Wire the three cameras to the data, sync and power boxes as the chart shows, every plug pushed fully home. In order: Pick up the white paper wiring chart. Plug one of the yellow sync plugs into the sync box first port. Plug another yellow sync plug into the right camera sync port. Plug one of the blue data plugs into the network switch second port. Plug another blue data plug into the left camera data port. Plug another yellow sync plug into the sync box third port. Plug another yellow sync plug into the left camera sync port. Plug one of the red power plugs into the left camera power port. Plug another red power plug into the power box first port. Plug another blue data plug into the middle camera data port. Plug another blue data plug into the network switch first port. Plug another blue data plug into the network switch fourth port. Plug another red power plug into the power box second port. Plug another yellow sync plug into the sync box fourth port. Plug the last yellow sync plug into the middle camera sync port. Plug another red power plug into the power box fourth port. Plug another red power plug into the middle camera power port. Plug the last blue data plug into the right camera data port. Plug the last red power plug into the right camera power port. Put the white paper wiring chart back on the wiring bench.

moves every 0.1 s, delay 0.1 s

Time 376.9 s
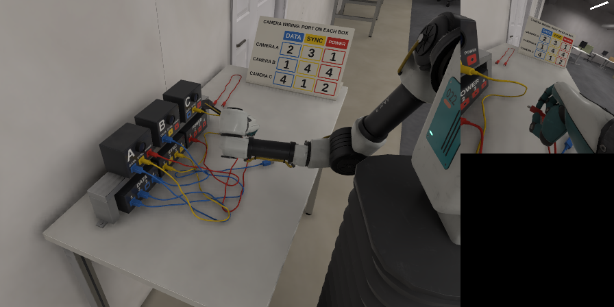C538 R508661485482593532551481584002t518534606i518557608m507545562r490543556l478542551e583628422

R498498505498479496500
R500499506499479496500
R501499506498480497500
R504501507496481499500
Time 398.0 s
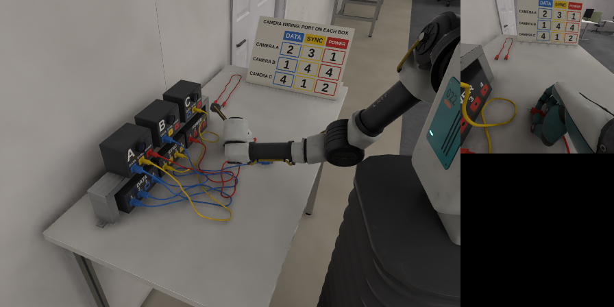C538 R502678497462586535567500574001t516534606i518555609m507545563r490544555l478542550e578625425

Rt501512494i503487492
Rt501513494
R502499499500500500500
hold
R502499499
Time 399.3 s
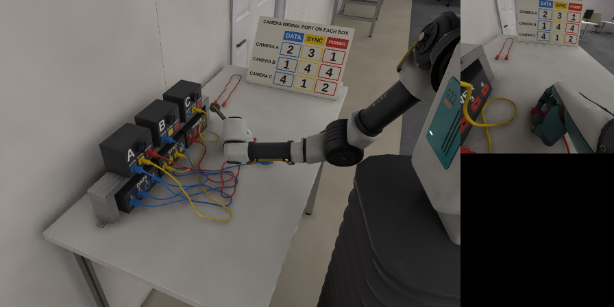C538 R502678497462586534567500574001t515534606i518556609m507545563r490544555l478542550e578625425

Rt500497500i500503500
Rt500495501i499505499
Rt501492500i499509499m500499504r500499502l500499501
Rt502497500i499507499m500498507r500497504l501498505
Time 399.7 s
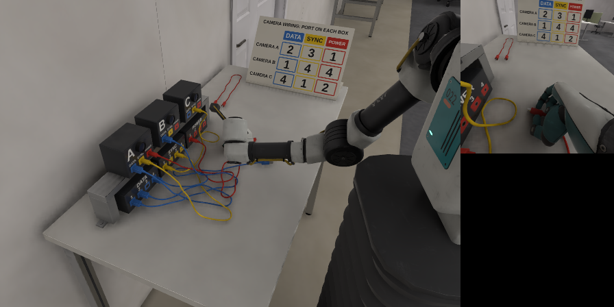C538 R502678498462586534567500574012t515527607i518563608m507544565r490543556l478542551e578625425

Rt502500499i500504499m500498507r500498504l500498504
Rm500500506r500498507l501498506
Ri500499500m499500505l500500503
Rt501501500l500501503
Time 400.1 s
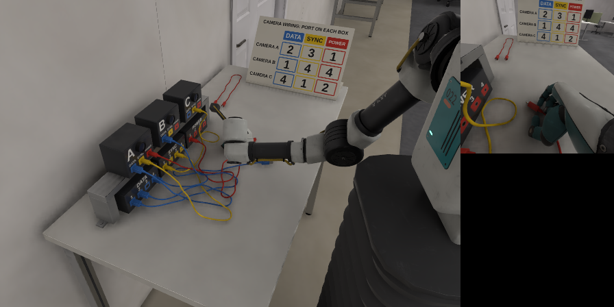C538 R502678498462586534567500574011t517529606i518565608m506543573r490540564l478540557e578625425

Rm500500502r500500502l500500502
Rr500500502l501499502
hold
hold
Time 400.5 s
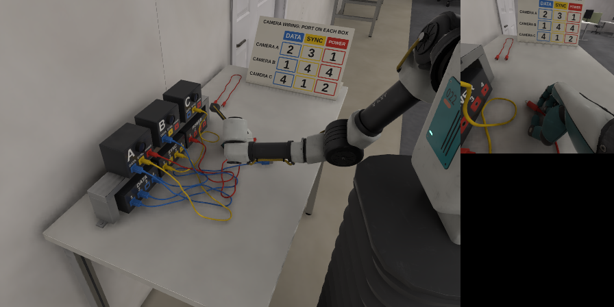C538 R502678498462586534567500574010t518529606i517565608m506543574r490540566l479539559e578625425

hold
R504500500500505500500
R505502501500510500500
R504501502500512500500
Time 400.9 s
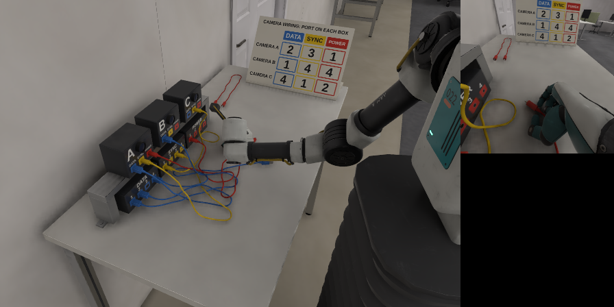C538 R503679498465586537573500568010t518529606i517565608m507543574r490540566l479539559e575624425

R503499502500513500500
R501498504500514500500
R499498505501514500500
R500497503501510500500
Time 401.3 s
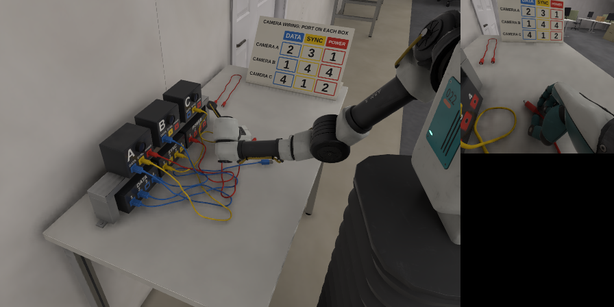C538 R502679501472586543584500554010t518529606i518564608m507543574r490540566l479539559e566620425

R502497500
R504497499500501500500
hold
hold
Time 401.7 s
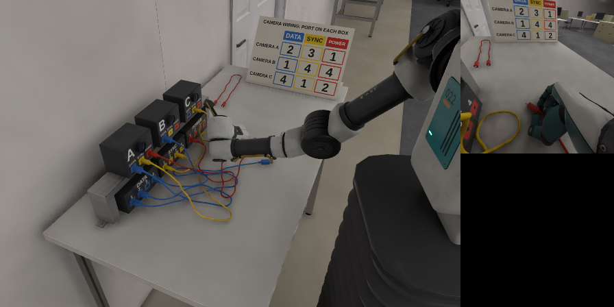C538 R502679501473586544585500553010t518529606i518564608m507543574r490540566l479539559e563618425

R503498502500502500500t500499500i500501500
R503498505500503500500
hold
hold
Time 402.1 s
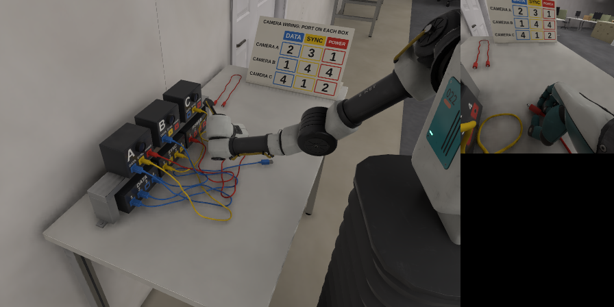C538 R502679503474586544586500550010t518529606i518565608m506543574r490540566l479539559e560616426

R505498498i500501500
Rt500504500i501495500
hold
Ri500495500
Rt499503500i500495500
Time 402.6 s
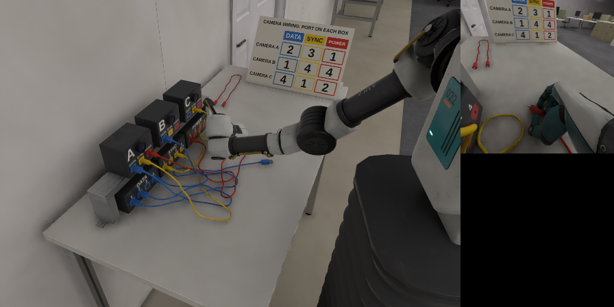C538 R502679503474586544586500551005t518532606i518560608m506543574r490540566l479539559e560616426

Ri500495500
Rt500498500i500500501
Rt500500499i500499499m500500499r500500499
Rt501503498i501497498m500500497r500500497l500500498
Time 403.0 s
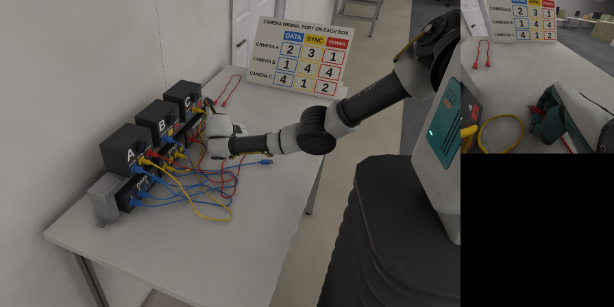C538 R502679503474586544586500551004t518532606i518558608m507543574r490540566l479539559e560616426

Rt500505498i501496498
Ri501496498m500500497r500500497l501500497
Rt500504499i501495498m500500497r500500497
Rt500502500i500497499m500500497r500500497l501501498
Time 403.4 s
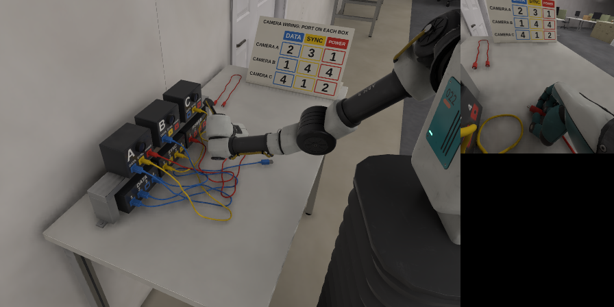C538 R502679503474586544586500551002t518534605i519558607m507543570r490540562l479539556e560616426

Rt500501500m500500497r500500497l500500498
Rt500502500m500500497r500501498l500500498
Rt500503499i500496498m500500497r500501498l500500498
Ri501495498m500500497r499501498l500501498
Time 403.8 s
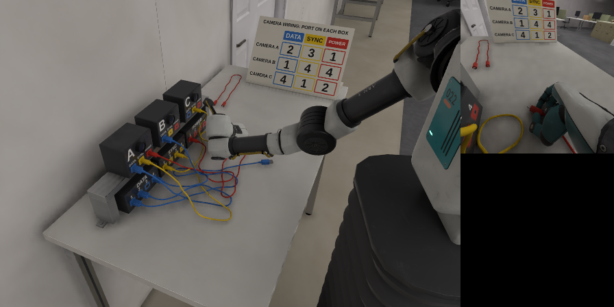C538 R502679503474586544586500551002t518534606i518558607m507543566r491541559l479540554e560616426

Rt501504498m500501498r499501498
Rt501506497i501493497m500501498l500501499
R504494498t501509496i502491495m500501499r500501499l500501499
R504490498i502490495r500501499l500501499
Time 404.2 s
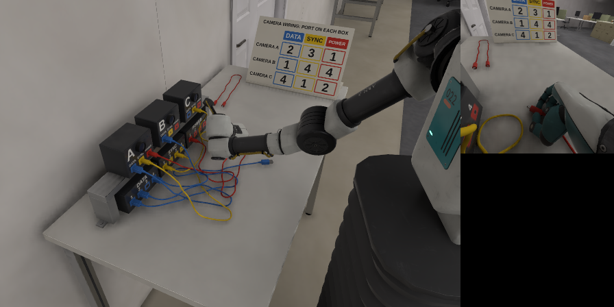C538 R502679503474586544586500551002t518535605i519557607m507545564r490541557l478541552e560616426

R503483498500501501500t501508497i502491496m500501499r500501499l500501499
R503478498t501505499i500494498r500501499
R506475500502498499500t501504499i500495498r500501499l500500499
R511476503504494496500
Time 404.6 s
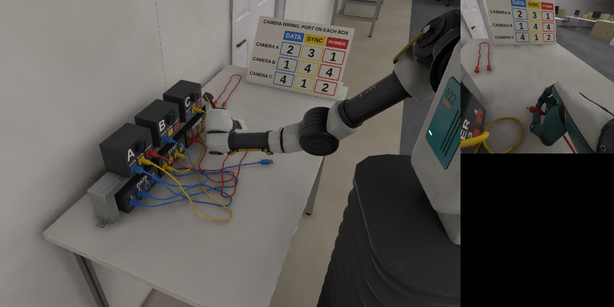C538 R502671503474586545585499552002t518534606i518557608m507545563r490543556l478542551e564618427

R515482505506490493500i501495497
R516489506507486491500
R517495505508484490500
R517496505508484492500
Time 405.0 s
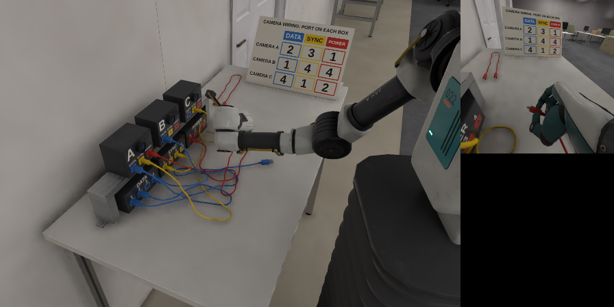C538 R508667506476585548573483566002t518534606i518557608m507545563r490543556l478542551e574622429

R515496504506484495500
R512497503503483499500
R508499500498484505500
R506500498494485509500
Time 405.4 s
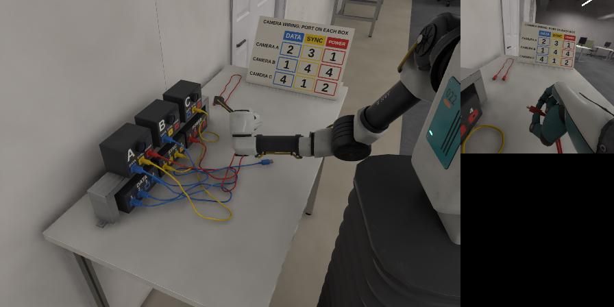C538 R511667506465583543557483580003t518534606i518557608m507545563r490543556l478542551e588625432

R502499494490488511500
R501498490487491510500
R499496485484493509500
R500495481484493505500t501506497i501493496
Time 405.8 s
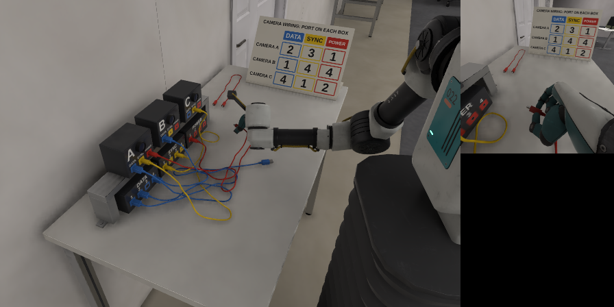C538 R510666501450584522547505588002t518534606i518557608m507545563r490543556l478542551e600624437

R504494481490491499500t501507497
R508495484496487492500t501508496i502491495
R507495491502485490500t501505498i501495497
R501497497505484491500t501504498
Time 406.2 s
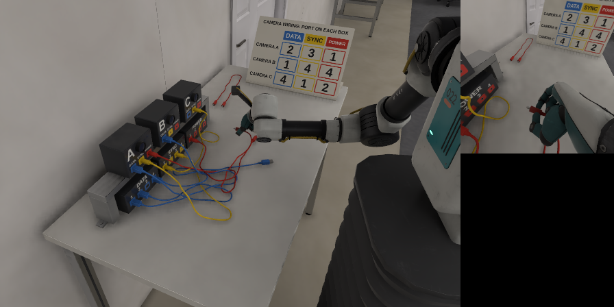C538 R511665496455589510532506595002t518534606i519557608m507545563r490543556l478542551e605622441

R486502501502488496500
R473507503496493500500
R466509504492501505500
R469509504490508507500t500505498i501494497
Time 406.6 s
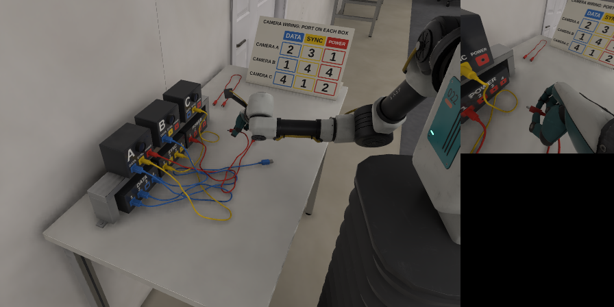C538 R502668497455589503524509597002t518534606i518557608m507545563r490543556l478542551e596622439

R473508503490513509500t501506498i502493496
R475507502491514509500t501508497i502492495
R477506503493512508500t502509496i502491494
R478506503495508506500t501510496i501490494
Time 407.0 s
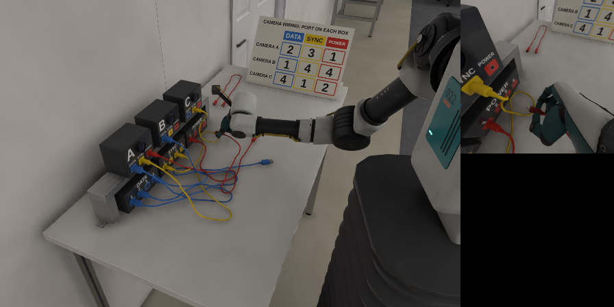C538 R489671499444583500539526588002t518535606i519557608m507545563r490543556l478542551e582621436

R482505505t502510495
R488504505500500500500
R495501504
Rt502506498i502493496
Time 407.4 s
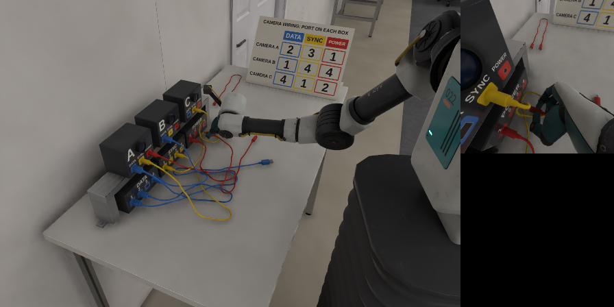C538 R484673501444583500539527588002t518535606i518557608m507545563r490543556l478542551e573619435

Rt501503499i501495497
hold
hold
hold
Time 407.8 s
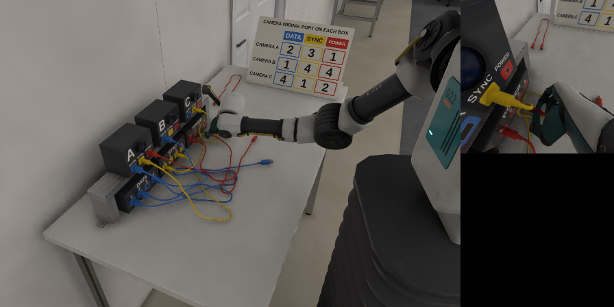C538 R484673501444583500539527588002t518534606i518557608m507545563r490543556l478542551e573619435

hold
R500498501501498500500
R497497502501496500500
R494497503
R494497502
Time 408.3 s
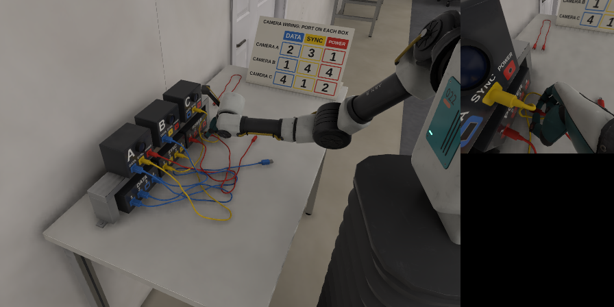C538 R482673502444583498536526589002t518534606i518557608m507545563r490543556l478542551e571618435

R495498498
R497498493
R498498490
R499497491
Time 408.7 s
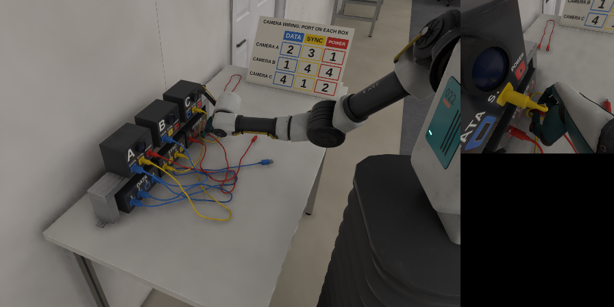C538 R479673500444583498536526589002t518534606i518557608m507545563r490543556l478542551e568617434

R500497493500500501500
hold
R502499498
R501499499500500500500t500505498i501494498
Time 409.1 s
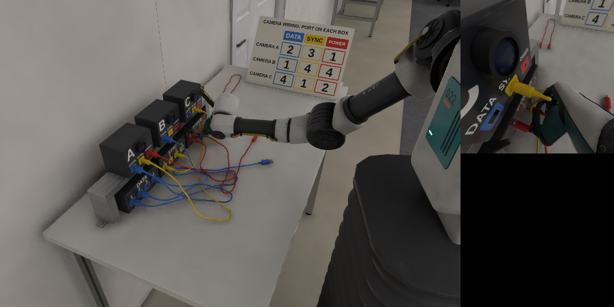C538 R478673499443582498536527589002t518534606i518557608m507545563r490543556l478542551e568617433

R500498499
R500497500
R500497500
R500498501
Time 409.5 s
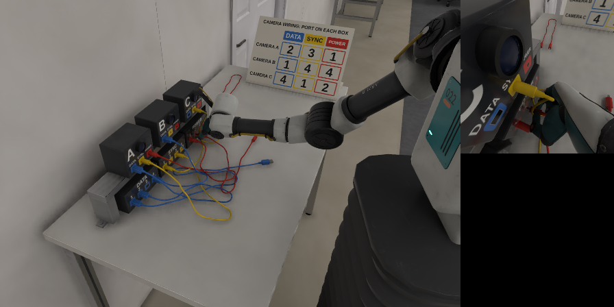C538 R477673499443582498536527590002t517534606i518557609m507545563r490543556l478542551e566616433

R501498500
hold
Rt501506497i501493496
Rt501507497
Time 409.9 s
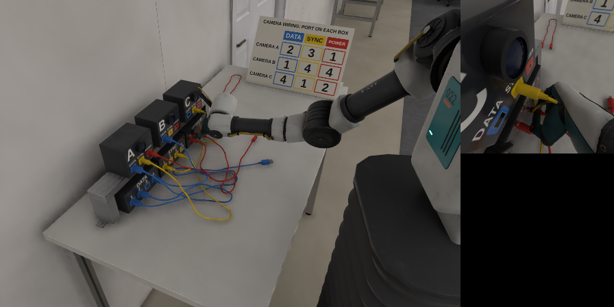C538 R476673500443582498536527590002t517534606i518557609m507545563r490543556l478542551e565616433

Rt502509496i502491495
Rt502514493i503487492m500499501r500500501l501500501
R501497499t503520488i504481487
Rt503522486i505479484
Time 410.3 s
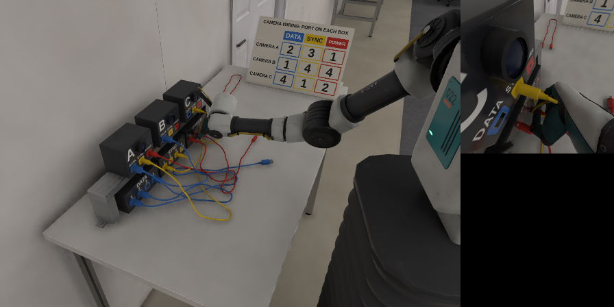C538 R476673500443582498536527589001t517535606i518557608m507545563r490543556l478542551e565616433

R500497499t504522486r500500499
R499496499m500501499l500500499
R499496499i505478484
R498496500
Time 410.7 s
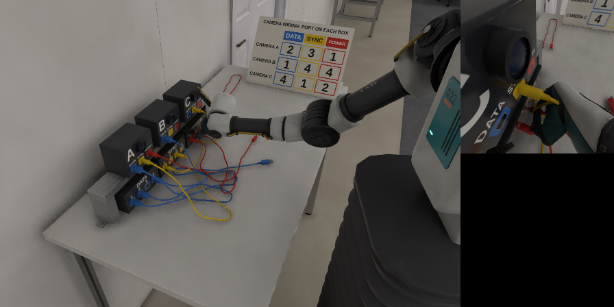C538 R476673500444583498536527589001t516536606i518557608m507545563r490543556l478542551e564615433

R498496500
R497495500
R497495500
R496494500
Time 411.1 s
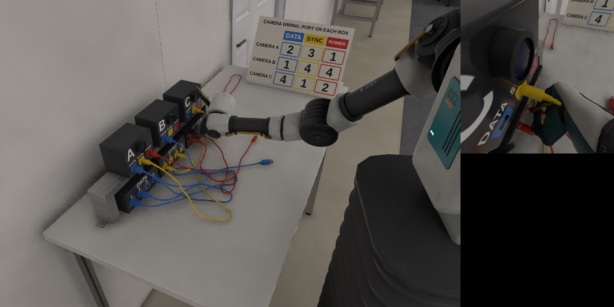C538 R475674500444583498536527589000t516536605i518557608m507545563r490543556l478542551e562614432

R495494501
hold
R497495500
hold
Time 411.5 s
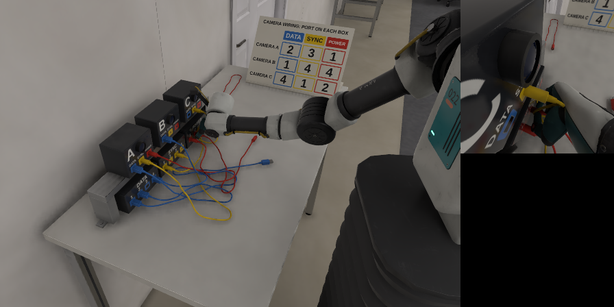C538 R474673501444583498536527589000t515536605i518557608m507545563r490543556l478542551e561613432

hold
R501496499
R502496498
R503497498t504516491i504484489m500499503r500499502l500499501
Rt503504498i501496496m500499506r500498507l501499503
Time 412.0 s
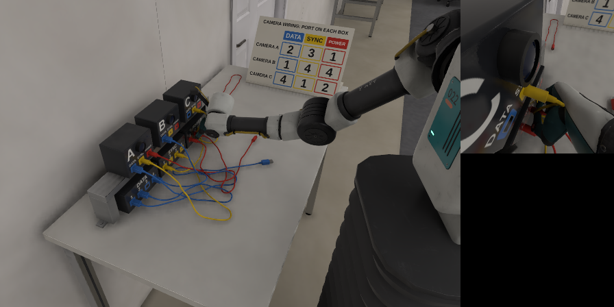C538 R474673501444583498536527589000t516536605i518557608m507545563r490543556l478542551e562614432

Rt502496501i500505499m500498508r500498506l501498507
Rt502494502i499507500m500499505l501499505
Rt501494502i499507500r500500502
Rt500497500i499503500m500500504r500500502l500500502
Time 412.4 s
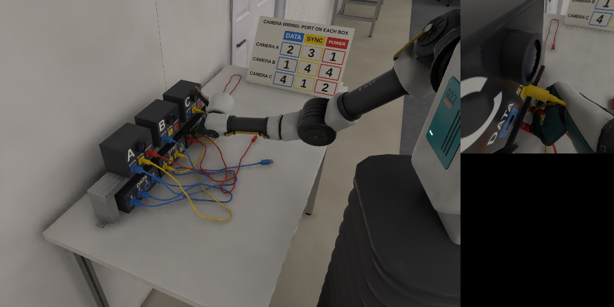C538 R473673501443582498535527590007t518531607i518563608m507543570r490540562l479540557e561614432

Rr500500502
R506496499t500501499i500499500r500500502l500500502
R508492499r500500502
R511488499
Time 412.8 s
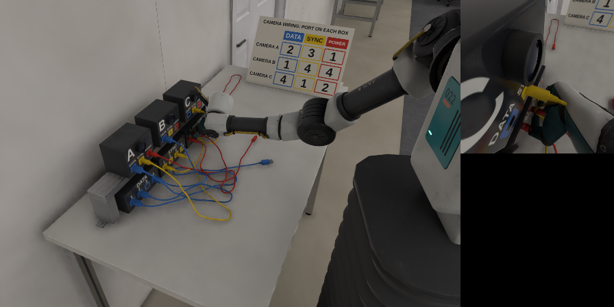C538 R474673501443582498535527590009t518530606i518564608m507543574r490540565l479539559e563614433

R519484498
R524482496
R527485493
R524490492
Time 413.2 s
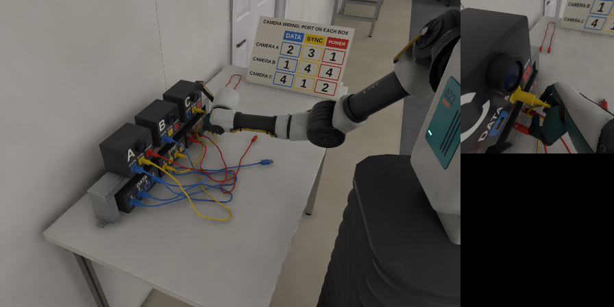C538 R480667500443582498536527590008t518530606i518564608m507543574r490540566l479540559e574619436

R517496494
R509498497
R504499498
hold
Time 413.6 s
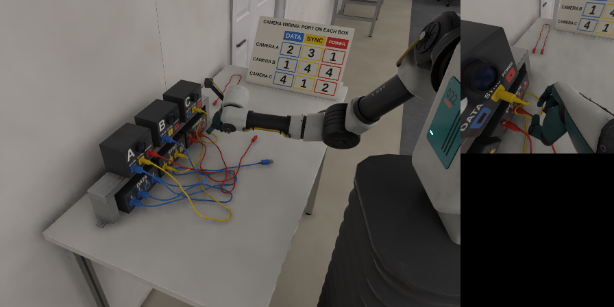C538 R486666498443582498536527589008t518530606i518564608m507543574r490540566l479540559e579620437

hold
hold
hold
R505493503495500500500
R507487506490499499500
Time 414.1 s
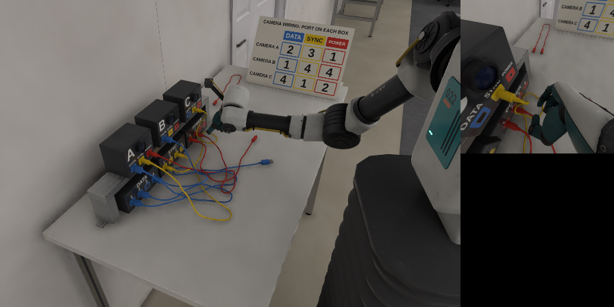C538 R486666498444583496536529589008t518530606i518564607m507543574r490540566l479540559e579620437

R508478508486498499500
R510474505483497499500
R511469503481495498500
R513467501480494498500
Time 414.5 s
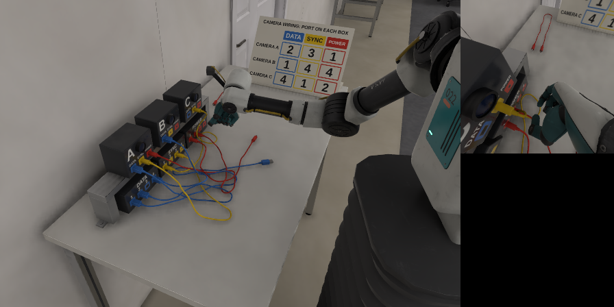C538 R488658500445581479534544583008t518531606i518564607m507543574r490540566l479540559e581612448

R514464503480495498500
R517461506481497498500
R521461503487498498500
R523463498496499498500
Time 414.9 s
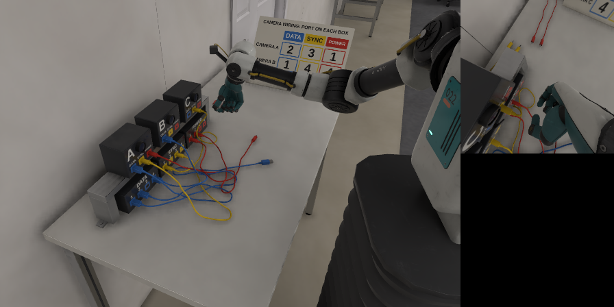C538 R493644500449574456530563571008t518531606i518564607m507543574r490540566l479540559e584601460

R522476491507501498500
R518489489516502499500
R515499486520503500500
R513500486521503502500
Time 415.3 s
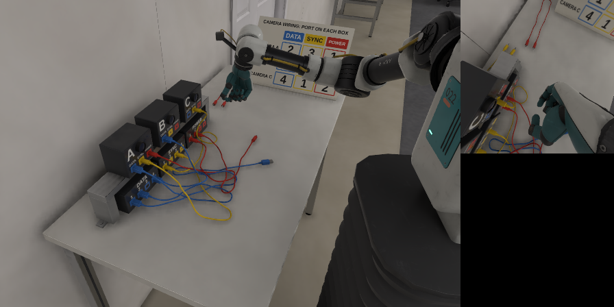C538 R499637497451580465532554578008t518531606i518564607m507543574r490540566l479540559e594600463

R512500485519504504500
R511501486518504505500
R511500486516504505500
R510500487513503504500
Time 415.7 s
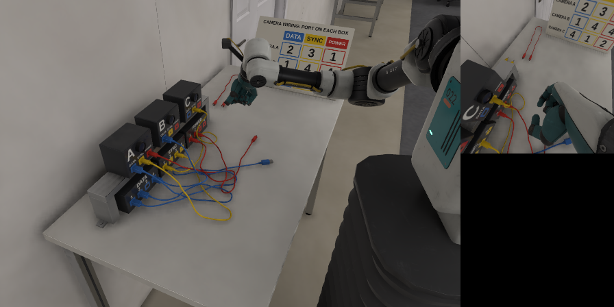C538 R502638492446584489535534588008t518531606i518564607m507543574r490540566l479540559e601607458

R508499492508502503500
R505499497
hold
hold
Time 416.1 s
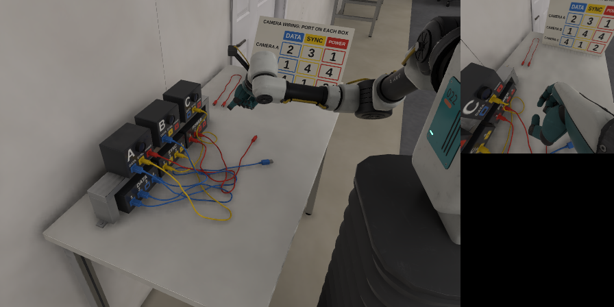C538 R503638490444583498536527590008t518531606i518564607m507543574r490540566l479540559e603611455

Rt500499502i500501503
Rt500493509i498509511
Rt501478517i497525517
Rt500469516i498533513
Rt500467508i500527505
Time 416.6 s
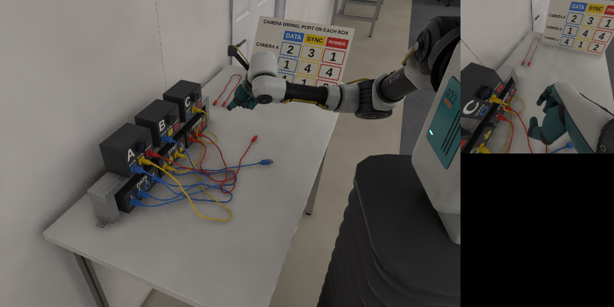C538 R503638490444583498535527590041t518510623i514589625m507543574r490540566l479540559e603611455

Rt498479501i501515499
Rt497489498i500507498
Ri500503499
hold
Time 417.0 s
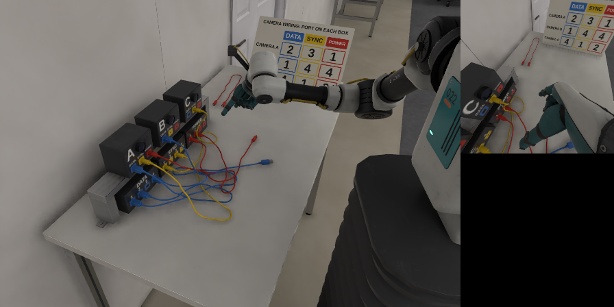C538 R503638490444583498535527590070t515489623i515604624m507543574r490540566l479540559e603611455

R505500505502498500500t500512501i500489501
R509504513504494499500t500511501i500488501
R514508523506490497500t500514500i500487500
R519510531508486496500t500511500i500489500
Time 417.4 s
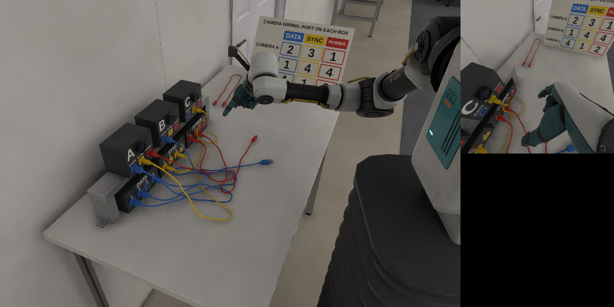C538 R505640494446584497529522593052t515500624i515591625m507543574r490540566l479540559e607606458

R520510534509484496500t500513500i500488500
R521509535508483496500t500514500i500487500
R520508533507484496500t500512500i500488500
R518507530506485497500t500510500i500488500
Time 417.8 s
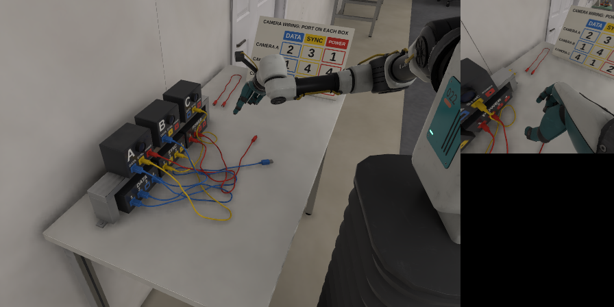C538 R510644506451587494511512599031t515514624i515578625m507543574r490540566l479540559e616590468

R515504522504489498500t500509500i500489500
Rt500509500i500495500
R508496502t500501499i500496499
Rt501514496i502483495m500500498r500500498l500500499
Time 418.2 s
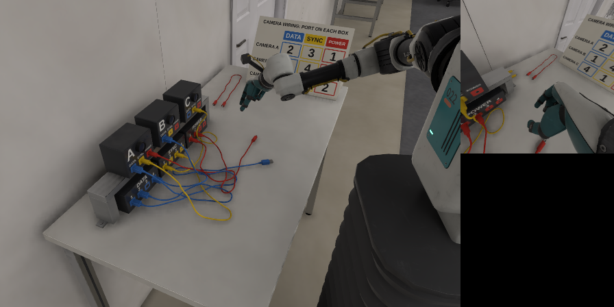C538 R513647513455589492498508600015t515526624i515567625m507543574r490540566l479540559e617584471

Rt500504499i500495499m499500500r499500500l500499500
Rt501517495i502485495m500500498r500500498l500500499
Rt499496502i498509503m500500501r500500501l500500501
Rt500503500i500498500m500500499r501500500l501500500 B499499501
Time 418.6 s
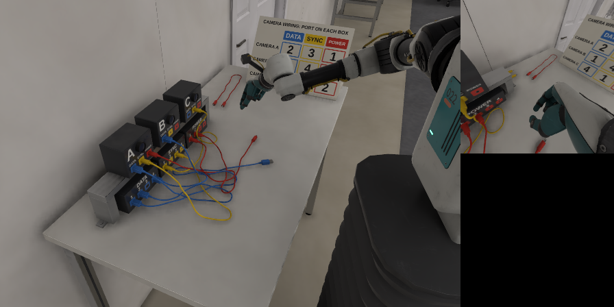C538 R513647513455589492498508600000t516537621i517553622m506543573r490540564l478539559e617584471

Rt499491503i498511503m500500502r500500502l501500501 B498495504
R508496501501500501500 B496489508
R508497502 B494484512
B492479516
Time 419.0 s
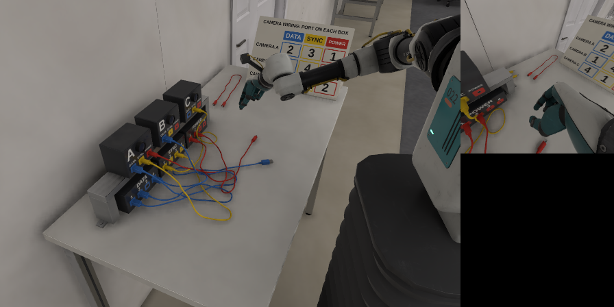C538 R512647514455589491496508600009t515530624i515563625m507543574r490540566l479539559e616584475

B490474520
B488469523
B487466526
B487463528
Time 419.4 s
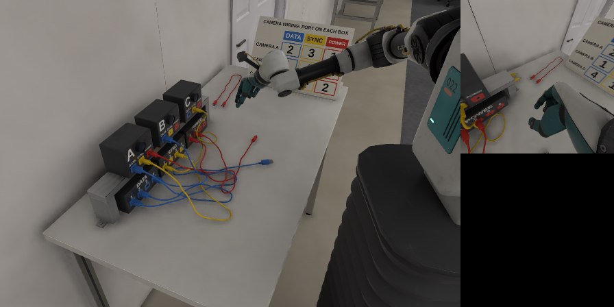C538 R508647519455589489490508599011t515528624i515564625m507543575r490540566l479539560e614584488

B486461529
B485461530
B485460531
B486461530
